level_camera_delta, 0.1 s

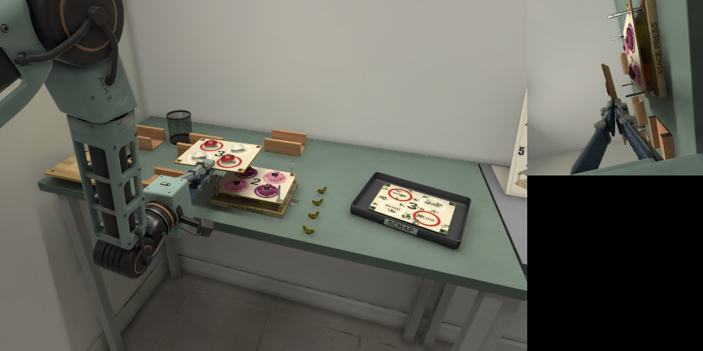R -120 375 669, 32 -1 95, 3 100 0, 2. Base. Camera 478, 1 51 86, 100 -1 0

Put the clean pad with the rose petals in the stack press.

R523500495500500500498 B500500500
